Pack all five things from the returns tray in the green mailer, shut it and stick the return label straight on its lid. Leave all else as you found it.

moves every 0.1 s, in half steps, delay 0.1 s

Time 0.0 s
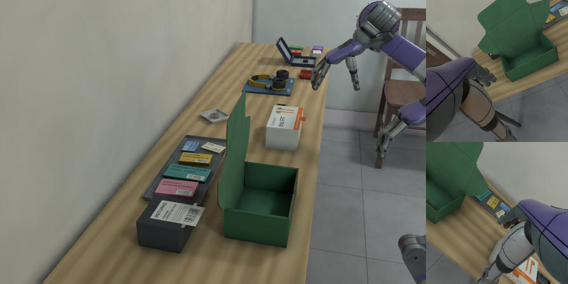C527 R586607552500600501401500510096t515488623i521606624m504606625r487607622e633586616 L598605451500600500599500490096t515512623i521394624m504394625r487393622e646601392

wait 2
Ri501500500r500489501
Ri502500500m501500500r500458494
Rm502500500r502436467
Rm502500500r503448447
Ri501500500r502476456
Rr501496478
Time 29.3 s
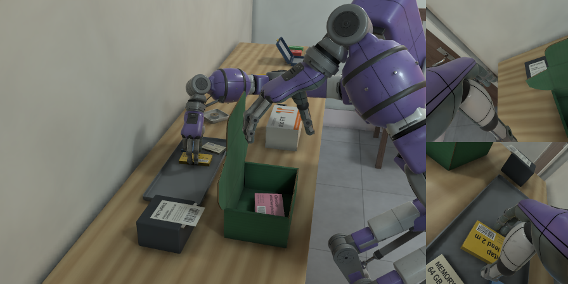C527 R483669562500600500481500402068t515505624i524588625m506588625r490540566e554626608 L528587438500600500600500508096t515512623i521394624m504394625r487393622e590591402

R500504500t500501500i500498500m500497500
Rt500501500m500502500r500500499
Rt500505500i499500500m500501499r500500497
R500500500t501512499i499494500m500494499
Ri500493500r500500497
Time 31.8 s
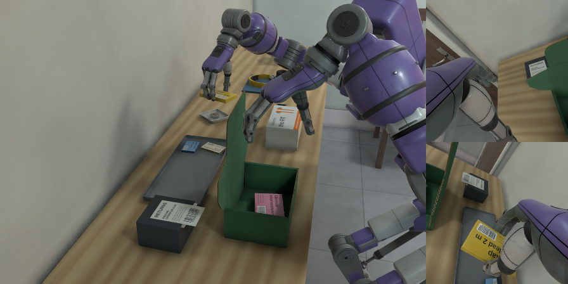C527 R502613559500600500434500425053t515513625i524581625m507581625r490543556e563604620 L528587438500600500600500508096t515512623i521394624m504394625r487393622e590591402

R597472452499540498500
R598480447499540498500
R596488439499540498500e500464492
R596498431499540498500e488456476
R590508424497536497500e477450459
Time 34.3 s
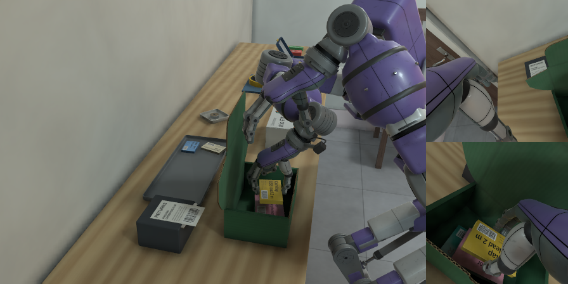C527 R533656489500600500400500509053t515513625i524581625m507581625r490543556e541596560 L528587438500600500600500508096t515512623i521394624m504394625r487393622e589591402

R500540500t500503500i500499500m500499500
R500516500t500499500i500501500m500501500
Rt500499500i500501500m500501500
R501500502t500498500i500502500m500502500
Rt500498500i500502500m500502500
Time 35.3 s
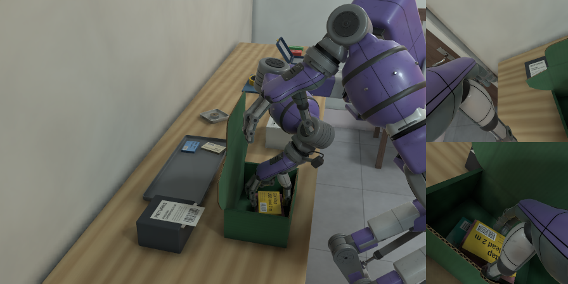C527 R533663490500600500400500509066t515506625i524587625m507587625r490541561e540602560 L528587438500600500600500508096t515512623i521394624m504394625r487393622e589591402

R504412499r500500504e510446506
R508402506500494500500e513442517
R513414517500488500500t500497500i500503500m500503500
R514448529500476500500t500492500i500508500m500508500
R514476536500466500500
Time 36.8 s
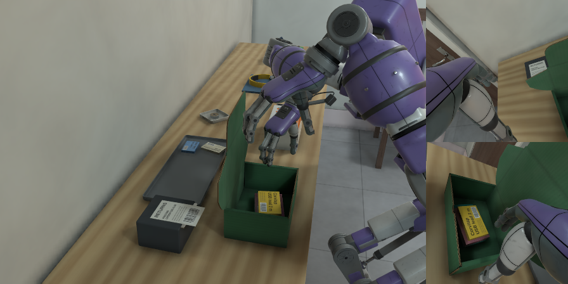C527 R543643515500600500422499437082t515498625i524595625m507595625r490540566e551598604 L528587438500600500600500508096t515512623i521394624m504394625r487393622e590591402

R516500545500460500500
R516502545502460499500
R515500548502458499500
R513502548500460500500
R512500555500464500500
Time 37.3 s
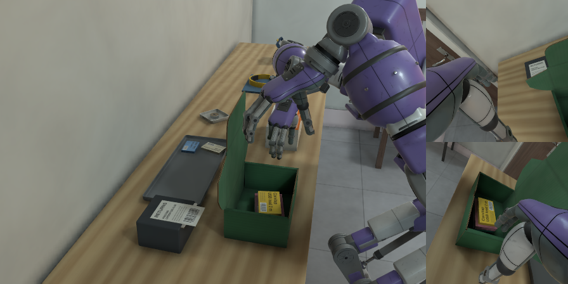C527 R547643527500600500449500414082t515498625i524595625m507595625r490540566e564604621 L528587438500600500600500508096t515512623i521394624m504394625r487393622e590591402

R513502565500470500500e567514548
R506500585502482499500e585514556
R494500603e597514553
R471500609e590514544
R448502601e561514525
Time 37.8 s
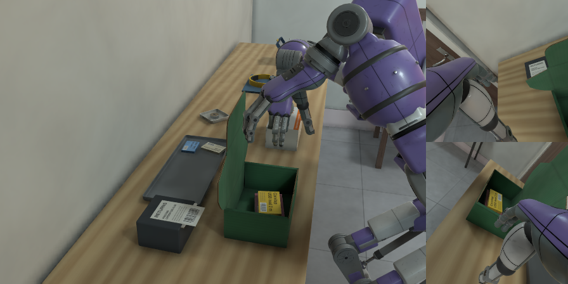C527 R548642544500600500465500406082t515498625i524595625m507595625r490540566e584609635 L528587438500600500600500508096t515512623i521394624m504394625r487393622e590591402

R423502585e522506511
R406500568
R397500554502496501500
R392500545502494501500
R389502542501492502500
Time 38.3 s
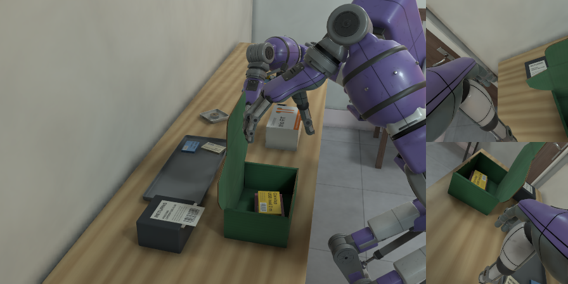C527 R526643566500600500467500406082t515498625i524595625m507595625r490540566e588610637 L528587438500600500600500508096t515512623i521394624m504394625r487393622e590591402

R389502540501492502500
R390502539502492501500e431494458
R386500539502492501500
R386500539502492501500
R388508538502492501500
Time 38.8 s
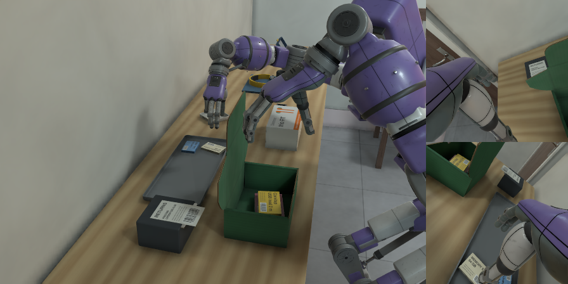C527 R498643576501600499474499403082t515498625i524595625m507595625r490540566e570610627 L528587438500600500600500508096t515512623i521394624m504394625r487393622e590591402

R400528535
R415548529502498501500
R447542518
hold
hold
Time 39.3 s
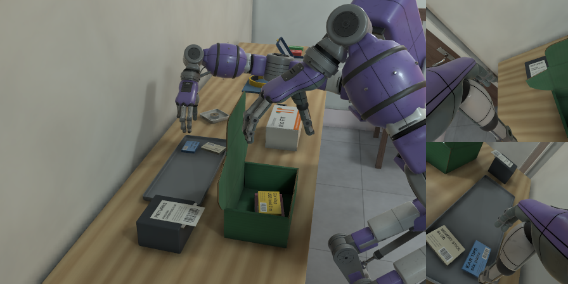C527 R477650583501600499477500403082t515498625i524595625m507595625r490540566e552611607 L528587438500600500600500508096t515512623i521394624m504394625r487393622e590591402

hold
R499536498
R499568498
R500582500e506530507
R500566500
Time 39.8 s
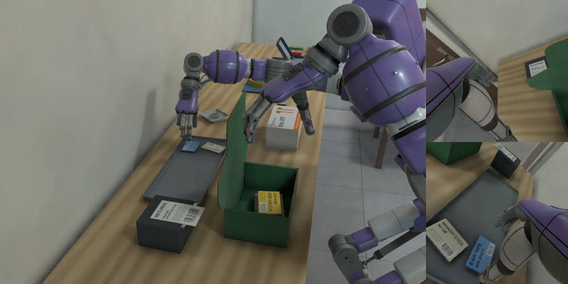C527 R477659583500600500477500403082t515498625i524595625m507595625r490540566e552615608 L528587438500600500600500508096t515512623i521394624m504394625r487393622e590591402

R500550500
R502542499t500502500i500496500m500497500
R500524500t500507500i500491500m500492500
R500514500t500511500i500488500m500488500
Rt500510500i500494500m500494500
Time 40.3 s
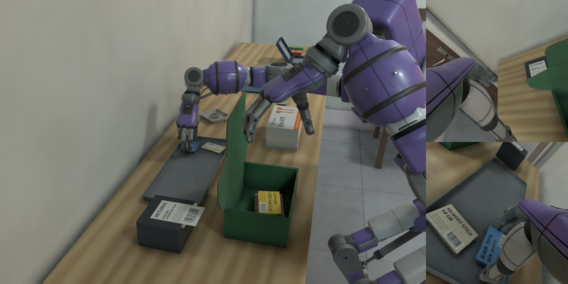C527 R478669583500600500477500403077t515500625i524591625m507592625r490540566e552620608 L528587438500600500600500508096t515512623i521394624m504394625r487393622e590591402

Rt500499500i500499500m500495500
Rt500502500i499498500m499499500
Rt500507500i499495500m499497499r500500498
R500498500t500513500i499494500m500496499r500500497
R502480499
R506456498t501512500i500493500m500494500r500500497
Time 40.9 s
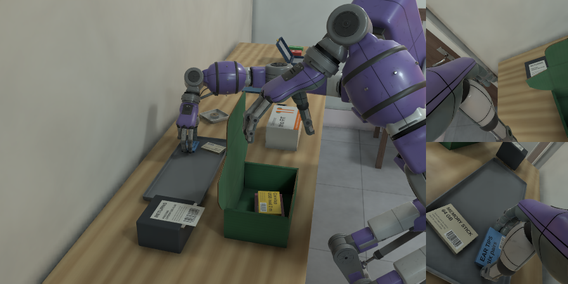C527 R478670583500600500477500403066t515505625i523586625m506586625r490540564e552620608 L528587438500600500600500508096t515512623i521394624m504394625r487393622e590591402

R517424493r500500497
R529408486
R552412478t500512500r500501497
R572432468e555474560
R590456464498502501500e565486566
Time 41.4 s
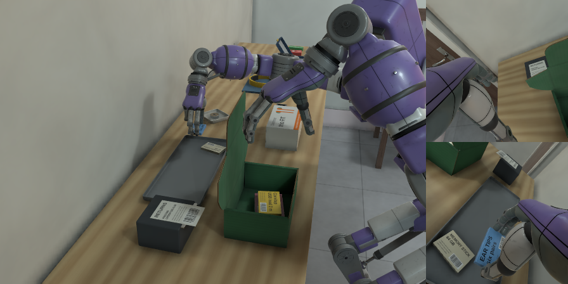C527 R486651580500600501477501403065t515505625i524585625m506585625r490541559e557613615 L528587438500600500600500508096t515512623i521394624m504394625r487393622e590591402

R601474459498504499500r500501497e570492562
R604488456498504499500e566498553
R602492454498504499500e561498544
R604492456498504499500e562498539
R604490456499504498500
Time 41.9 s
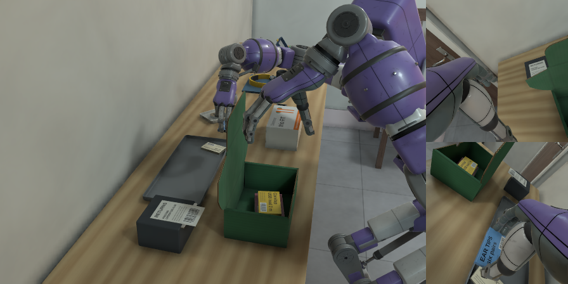C527 R511645569499600500473500404065t515505625i524585625m506585626r490542556e575611630 L528587438500600500600500508096t515512623i521394624m504394625r487393622e589591402

R602490454499504498500
R601492450499504498500
R594494442498506499500
R589496431498510499500
R573498416498516499500
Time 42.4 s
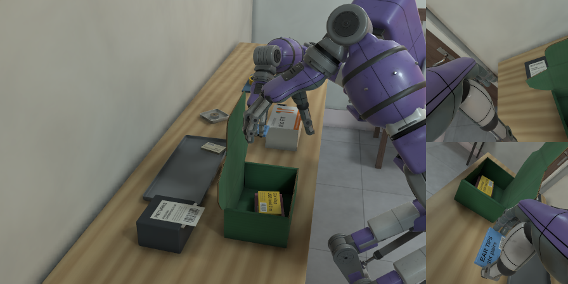C527 R536643557499600500469500405065t515505625i524585625m506585626r490542556e586610636 L528587438500600500600500508096t515512623i521394624m504394625r487393622e589591402

R551500404499518498500
R524500396499520498500e418478456
R506502391498524499500e403472437
R490502393498530499500e398470421
R480506394498536499500e397476407
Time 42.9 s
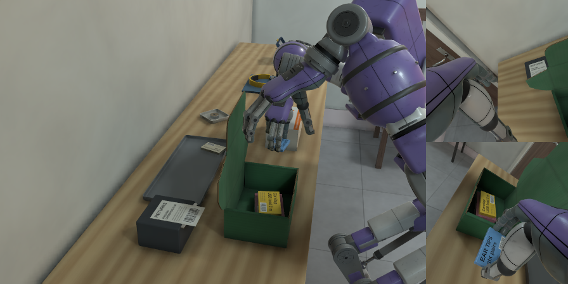C527 R545643534499600501454500411065t515505625i524585625m506585626r490542556e572606628 L528587438500600500600500508096t515512623i521394624m504394625r487393622e590591402

R472506396498538499500e404478397
R470506396499540498500e413476382
R471502398500540500500e426476377
R471506398498540501500e440478375
R471510398498538501500
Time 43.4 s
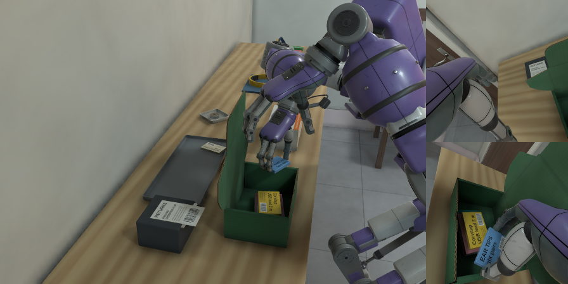C527 R538644505500600500426501433065t515505625i524585625m506585626r490542556e549600600 L528587438500600500600500508096t515512623i521394624m504394625r487393622e590591402

R470506404500536500500
R483504436500524500500
R493500475
hold
R499500502
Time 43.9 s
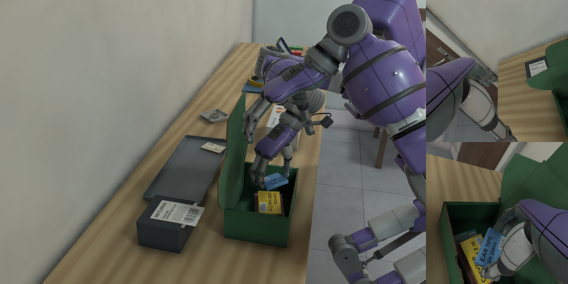C527 R534645489500600500413500450065t515505625i524585625m506585626r490542556e541597576 L528587438500600500600500508096t515512623i521394624m504394625r487393622e590591402

hold
hold
R499538502
R497572503
R496578501e494538500
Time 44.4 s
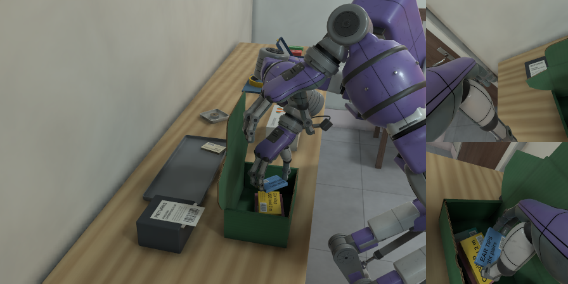C527 R534647489500600500413500450065t515505625i524585625m506585626r490542556e541599577 L528587438500600500600500508096t515512623i521394624m504394625r487393622e590591402

R498556501t501509500i500495500m500496499r500501500e497526497
R500530500t500503500i500498500m500499500
R500514500t500499500i500501500m500501500r500499500
R500504500500502500500t500499500i500502500m500501500r500499500
Rt500498500i500502500m500502500
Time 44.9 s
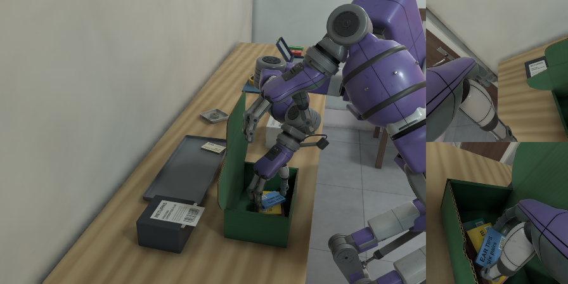C527 R533660489500600500414500450067t515504624i524585625m506586626r490543556e540606577 L528587438500600500600500508096t515512623i521394624m504394625r487393622e590591402

Rt500498500i500503500m500503500
Rt500495500i500506500m500506500r500500502
Rt500497500i500506500r500499505
Rt500499500r500498506
R500492500r500498506
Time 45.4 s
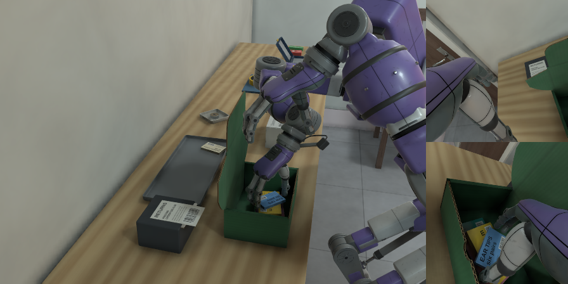C527 R533660489500600500413500451078t515499624i524593625m506593625r490541559e540606576 L528587438500600500600500508096t515512623i521394624m504394625r487393622e590591402

R502454499r500499505
R507414502500498500500t500502500i500497500m500497500r500500504
R513408517500490500500t500507500i500495500m500495500
R519432539500480500500t500510500i500495500e519462555
R523462564500470500500t500504500i500495500m500495500
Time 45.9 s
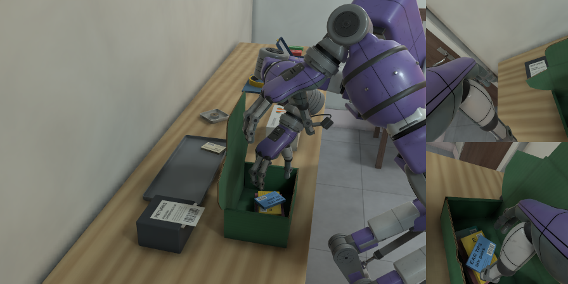C527 R535645491500600500415500447071t515504625i524590625m506590625r490540566e541599578 L528587438500600500600500508096t515512623i521394624m504394625r487393622e590591402

R527486578500464500500t500504500i500495500m500495500
R529500585500462500500t500501500i500499500m500499500
R529502587500460500500t501507500i500497500m500498500r500500499
R529502587500460500500t500499500i500499500r500501500
R529502587500460500500t500503500i500496500m500497500r500500499e574518600
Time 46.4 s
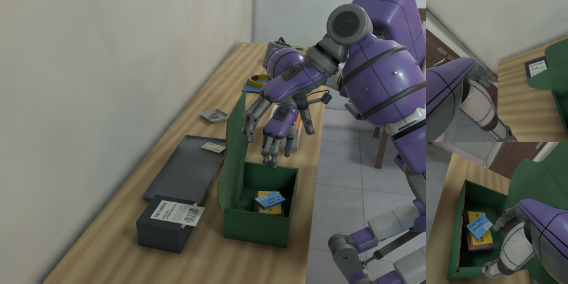C527 R542642512500600500437499423059t515511625i524585625m506585625r490540566e551601604 L528587438500600500600500508096t515512623i521394624m504394625r487393622e590591402

R527502586502460499500t500499500i500499500m500499500r500500501e579516595
R526502588502462499500m500499500
R519504596502470499500
R509500603500480500500
R494500609
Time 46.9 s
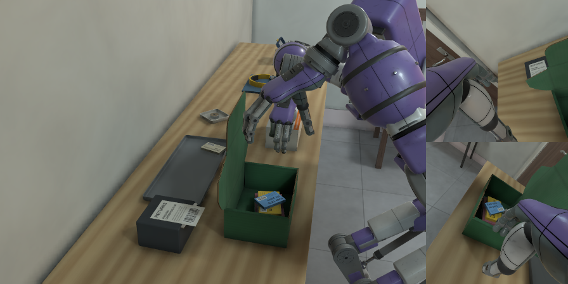C527 R548643535499600500463499407058t515511625i524583625m506583626r490540566e571607627 L528587438500600500600500508096t515512623i521394624m504394625r487393622e590591402

R475500610
R451502602
R429500589
R414500573502506499500
R402500565502512499500
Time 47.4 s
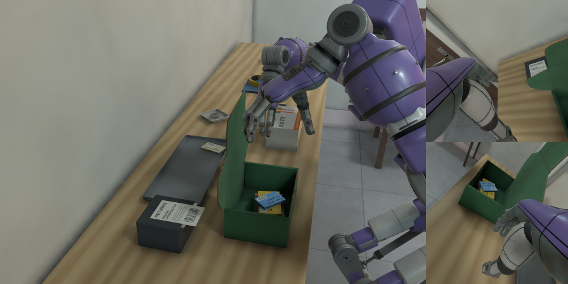C527 R537643560500600499465499406058t515511625i524583625m506583626r490540566e591611638 L528587438500600500600500508096t515512623i521394624m504394625r487393622e590591402

R399502556502518501500
R396502552502520501500e460494484
R394502551502522501500e458492480
R397506548502522501500
R402530545502516501500
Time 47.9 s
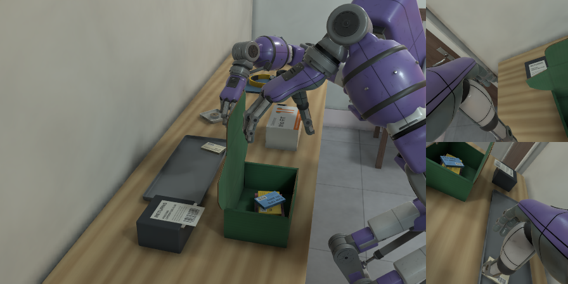C527 R511643574500600499450500413058t515511625i524583625m506583626r490540566e583611635 L528587438500600500600500508096t515512623i521394624m504394625r487393622e590591402

R419550538501510502500
R448542524
hold
hold
hold
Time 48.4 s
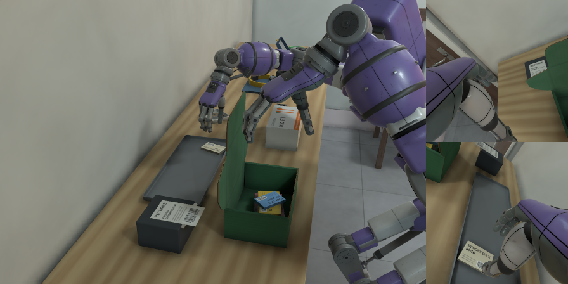C527 R497650581500600499445500416058t515511625i524583625m506583626r490540566e575613630 L528587438500600500600500508096t515512623i521394624m504394625r487393622e590591402

R499536498
R499568498
R502578499
R502564499e505512503
R500552500
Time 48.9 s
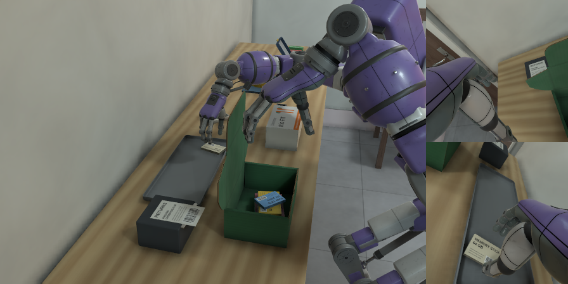C527 R497662580500600500445500416058t515511625i524583625m506583626r490540566e576616631 L528587438500600500600500508096t515512623i521394624m504394625r487393622e590591402

R499540498t500502500i500497500m500497500
R499526498t500508500i500491500m500491500
R500514500t500511500i500488500m500488500
Rt500507500i500493500m500496500
R500500500t500504499i499499500m500498499r500500499
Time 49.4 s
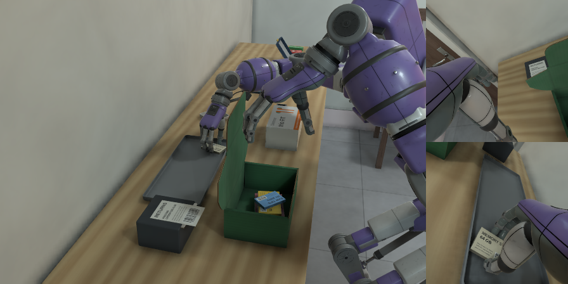C527 R497670580500600500445499416044t515516625i524576625m506576626r490540566e576618631 L528587438500600500600500508096t515512623i521394624m504394625r487393622e590591402

Rt500508498i499498499m500497498r500500497
Rt501511498i499496499m500495498
R500496500t501510499r500500497
R502476499t501510499i500494499m500494499r500500497
R507452496i500493499
R518422491t500511498m500493499r500500497
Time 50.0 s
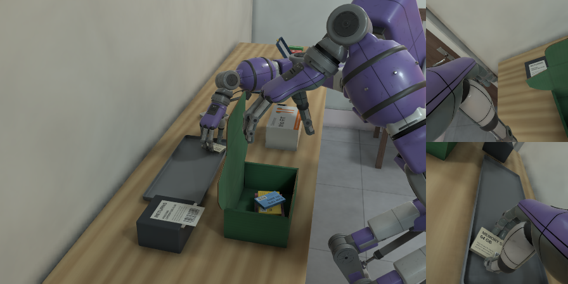C527 R497668580500600500445499416041t515519624i524575625m506575625r490540563e576618631 L528587438500600500600500508096t515512623i521394624m504394625r487393622e590591402

R531406485r500501497
R553410474500494500500
R577428463500486500500r500501497
R593456454499482498500e538482519
R603474450499480498500
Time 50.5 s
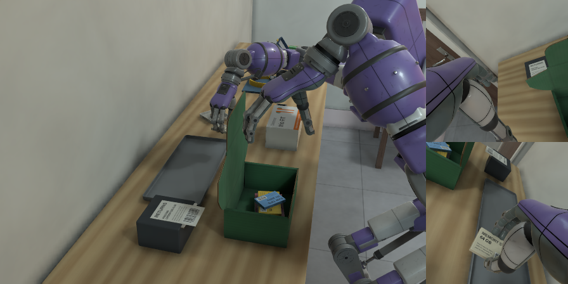C527 R508648575499600500449499414041t515518624i524574625m507574625r490541558e581613634 L528587438500600500600500508096t515512623i521394624m504394625r487393622e590591402

R604484448499478498500t501512498r500501499
R603486446499478498500
R601490438499484498500
R595494429499490498500
R580498419
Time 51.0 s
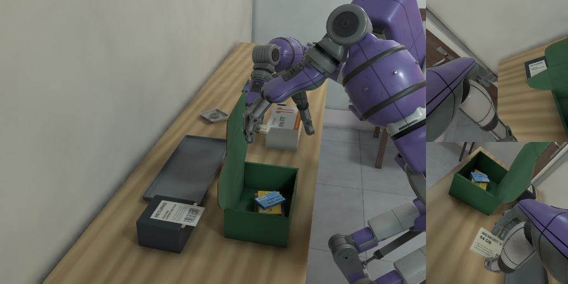C527 R532643563499600500463500407041t515518624i524574625m507574625r490542556e590611638 L528587438500600500600500508096t515512623i521394624m504394625r487393622e590591402

R566500406
R540500394e422482465
R517500386498502499500
R495502389498512499500
R484504401498526499500
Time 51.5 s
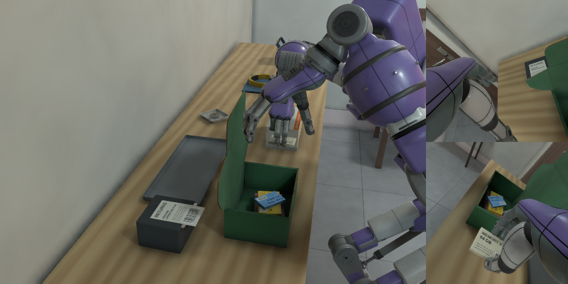C527 R548643538500600501465500406041t515518624i524574625m507574625r490542556e576608631 L528587438500600500600500508096t515512623i521394624m504394625r487393622e590591402

R475504407500536500500
R470504411500540500500e418472408
R468504411498542501500
R467504414498542501500
R467506414498542501500
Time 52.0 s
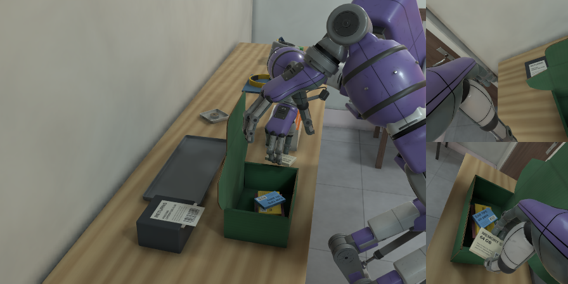C527 R543644514500600501440501420041t515518624i524574625m507574625r490542556e554602609 L528587438500600500600500508096t515512623i521394624m504394625r487393622e590591402

R466506412500542500500
R469506415500540500500e461484386
R470504419500538500500e473482389
R480502449498526501500
hold
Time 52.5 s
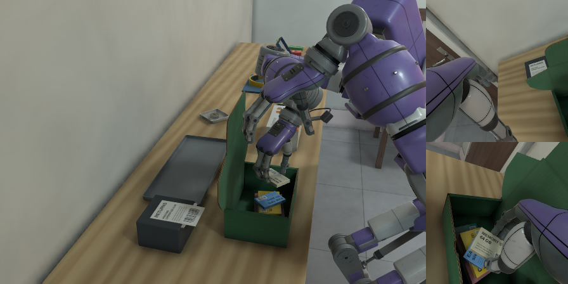C527 R535645492501600501416501446041t515518624i524574625m507574625r490542556e542598580 L528587438500600500600500508096t515512623i521394624m504394625r487393622e590591402

hold
R501500502
R500506500
R498534501
R496562501
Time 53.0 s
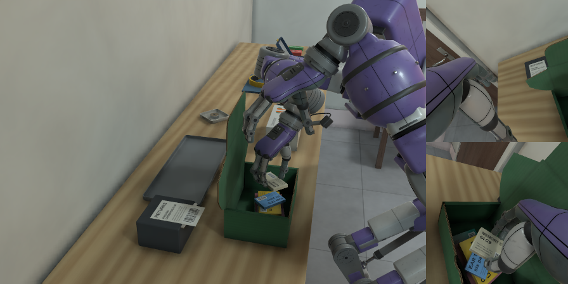C527 R534646489500600500413500451041t515518624i524574625m507574625r490542556e541598577 L528587438500600500600500508096t515512623i521394624m504394625r487393622e590591402

R498562501
R500544500t501509499i499496500m499496499r500501499
R500522500t500503500i500499500m500499500r500501500e499504498
R500512500t500499500i500501500m500501500r500499500e500496500
Rt500499500i500501500r500499501e500498500
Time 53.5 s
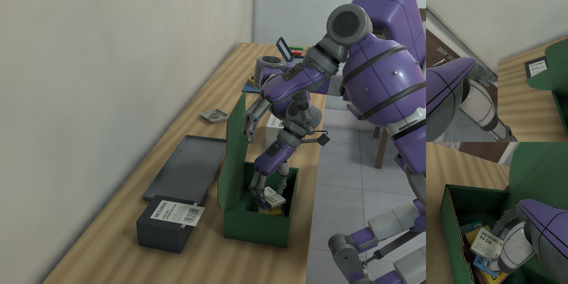C527 R533658489500600500413500451041t515518624i524574625m506574625r490543556e540605577 L528587438500600500600500508096t515512623i521394624m504394625r487393622e590591402

Rt500498500i500502500m500502500
Rt500498500i500502500m500502500
Rt500495500i500505500m500506500r500500501
Rt500496500r500499505
Rt500498500r500499505
